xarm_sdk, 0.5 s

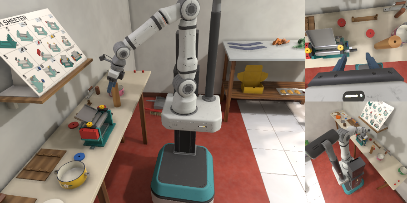R 200 -382 206, 1 -39 -92, -100 -3 0, 59. Base. Camera 1151 75 713, -84 -20 -51, -20 98 -6
arm.set_servo_cartesian([200.4, -382.2, 206.2, -180.0, -23.0, -88.4])
arm.set_gripper_position(460)
base.move(0.0, 0.0, 0.0)

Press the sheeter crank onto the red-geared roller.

arm.set_servo_cartesian([199.0, -381.8, 207.4, -180.0, -22.3, -88.4])
